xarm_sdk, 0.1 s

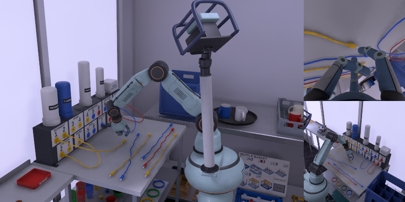R 496 -17 55, -2 -47 -88, -2 -88 47, 29, tips 0 28 103, 17 9 146, -17 9 147. Base. Camera -283 1545 889, 33 -88 -33, -93 -36 2
arm.set_servo_cartesian([495.8, -17.1, 55.2, 151.9, 0.3, -1.5])
arm.set_gripper_position(172)
arm.move_thumb(0.0, 28.3, 102.7)
arm.move_index(17.0, 9.5, 146.5)
arm.move_middle(-17.1, 9.1, 146.7)
base.move(0.0, 0.0, 0.0)

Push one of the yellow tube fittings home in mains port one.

arm.set_servo_cartesian([495.0, -18.2, 46.2, 151.9, 0.3, -2.0])
arm.set_gripper_position(171)
arm.move_thumb(0.0, 28.3, 102.0)
arm.move_index(16.9, 9.5, 146.5)
arm.move_middle(-17.4, 9.1, 146.5)
base.move(0.1, 0.0, 0.0)
